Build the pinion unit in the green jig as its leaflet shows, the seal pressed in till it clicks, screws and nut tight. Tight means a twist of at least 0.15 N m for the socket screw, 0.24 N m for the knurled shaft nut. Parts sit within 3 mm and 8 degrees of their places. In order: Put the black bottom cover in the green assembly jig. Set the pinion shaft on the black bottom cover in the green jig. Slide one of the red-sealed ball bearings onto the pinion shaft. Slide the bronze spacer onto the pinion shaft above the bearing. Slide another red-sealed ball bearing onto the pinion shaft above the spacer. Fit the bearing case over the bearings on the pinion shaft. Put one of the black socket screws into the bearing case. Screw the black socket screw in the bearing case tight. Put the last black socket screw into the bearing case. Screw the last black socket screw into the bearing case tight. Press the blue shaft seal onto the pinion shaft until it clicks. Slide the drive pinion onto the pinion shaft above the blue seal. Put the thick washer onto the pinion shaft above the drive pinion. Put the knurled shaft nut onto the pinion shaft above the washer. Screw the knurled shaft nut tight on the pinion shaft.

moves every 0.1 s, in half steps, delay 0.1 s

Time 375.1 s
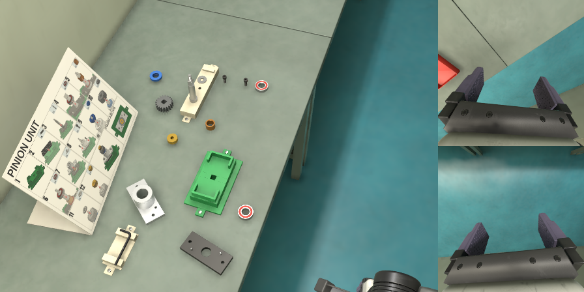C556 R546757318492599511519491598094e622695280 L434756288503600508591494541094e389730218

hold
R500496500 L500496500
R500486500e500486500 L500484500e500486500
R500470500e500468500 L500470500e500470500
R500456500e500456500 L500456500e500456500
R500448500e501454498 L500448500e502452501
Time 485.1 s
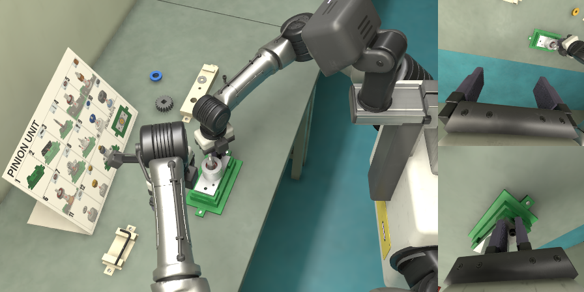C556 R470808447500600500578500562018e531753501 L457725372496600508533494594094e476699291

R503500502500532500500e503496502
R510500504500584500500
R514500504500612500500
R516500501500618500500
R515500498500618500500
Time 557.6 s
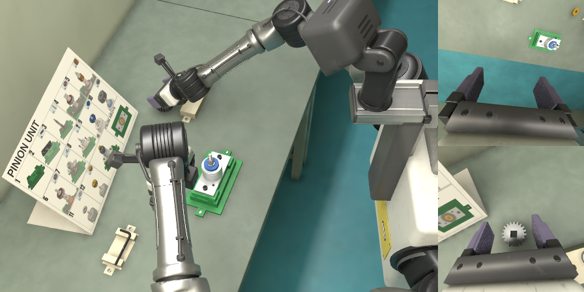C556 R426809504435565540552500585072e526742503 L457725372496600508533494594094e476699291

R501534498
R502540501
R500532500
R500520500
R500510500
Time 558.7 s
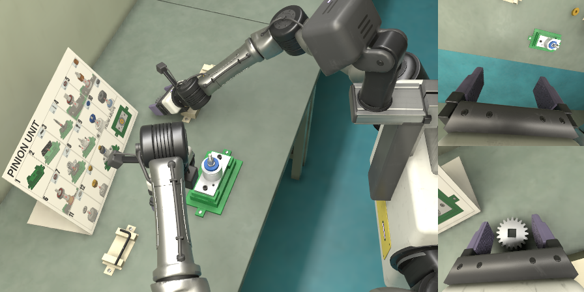C556 R426818504435565539552500586072e524746501 L457725372496600508533494594094e476699291

hold
hold
hold
R500500500500500500460
R500500500500500500460
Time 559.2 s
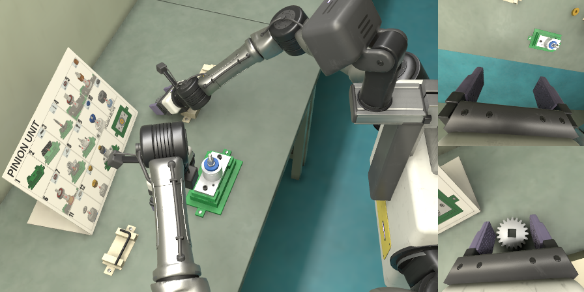C556 R426818504435565539552500585057e524746500 L457725372496600508533494594094e476699291

R500500500500500500460
R500500500500500500490
R500500500500500500490
R500500500500500500490
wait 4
R501490498
R503480495500498500500
R507464485500496500500
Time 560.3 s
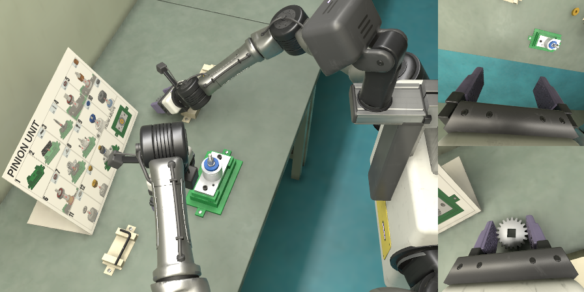C556 R426816503435565539552500586054e525745501 L457725372496600508533494594094e476699291

R515456472500494500500
R528448449500492500500
R536446433500490500500
R541446420500488500500
R543450416500488500500
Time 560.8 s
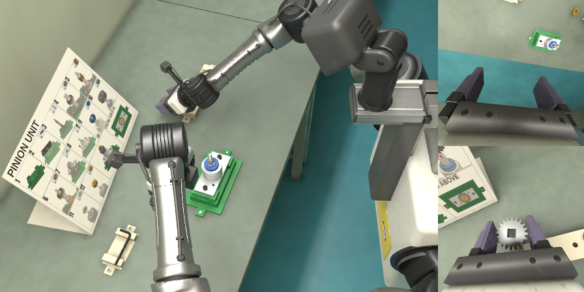C556 R434804489432565534545500589054e531739507 L457725372496600508533494594094e476699291

R545452415500490500500
R545452415500490500500
R546452413500490500500
R546452413500490500500e498486503
R546450413500490500500
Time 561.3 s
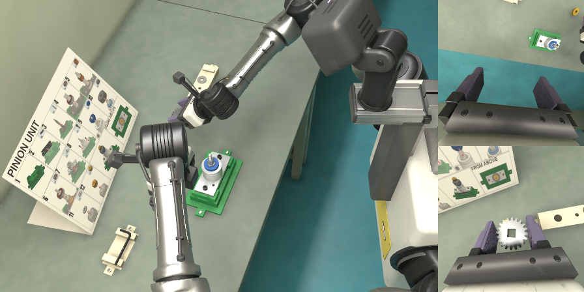C556 R446792467429565528537500593054e534736509 L457725372496600508533494594094e476699291

R546450413499490502500
R546452413499488502500
R546454413500488500500
R546452413500490500500
R543456416500490500500
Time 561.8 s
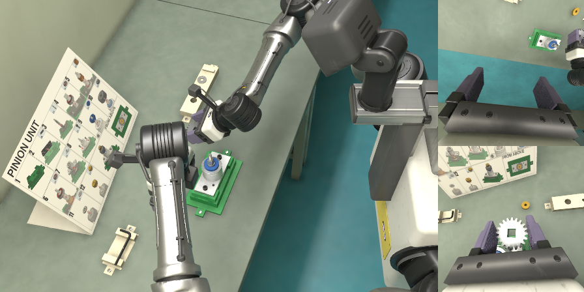C556 R458779445427565521528500596054e529735507 L457725372496600508533494594094e476699291

R536470428500490500500
R529488443500492500500
R517506461500494500500
R511520479500494500500
R504522493
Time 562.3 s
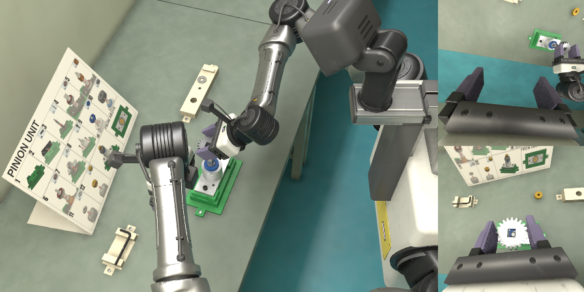C556 R465777432426565516521500598054e524738503 L457725372496600508533494594094e476699291

R501514498
R498508499
hold
hold
hold
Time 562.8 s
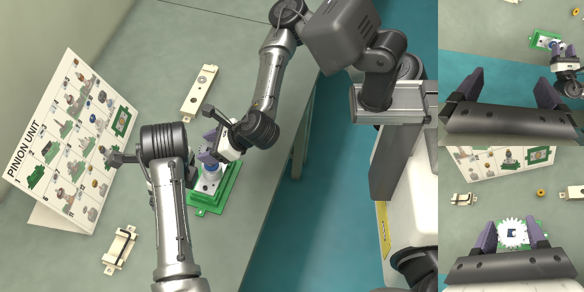C556 R465780432425565515520500598054e524740502 L457725372496600508533494594094e476699291

hold
R499502502500498500500
R499508502
R501516503500498500500
R502520501
R500522500
R500522500e499506497
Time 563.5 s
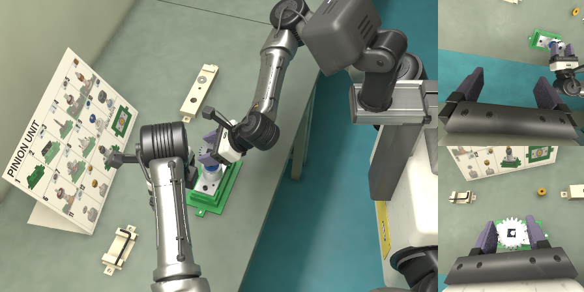C556 R465783432425565514519500598054e525741503 L457725372496600508533494594094e476699291

R500524500e498504499
R500522500
R500522500
R500520500
R500516500
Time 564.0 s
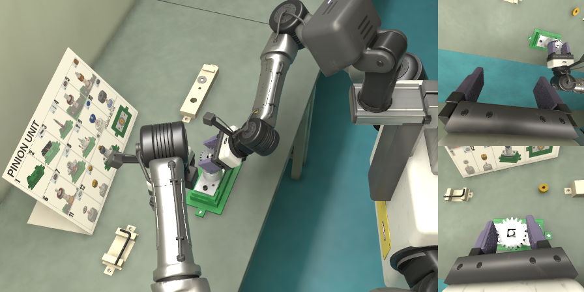C556 R465790432425565514519500598054e525743502 L457725372496600508533494594094e476699291

R500512500
hold
hold
R500502500500500500511
hold
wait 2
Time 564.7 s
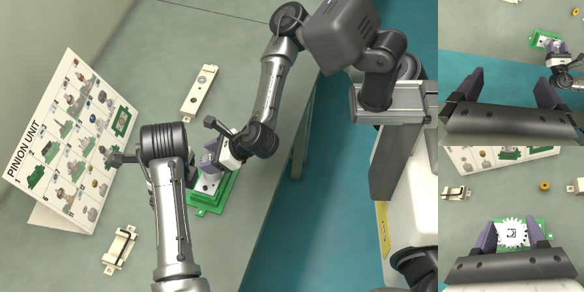C556 R465791432425565514519500598054e525744502 L457725372496600508533494594094e476699291

hold
hold
hold
hold
R500488500
R502474501498502499500
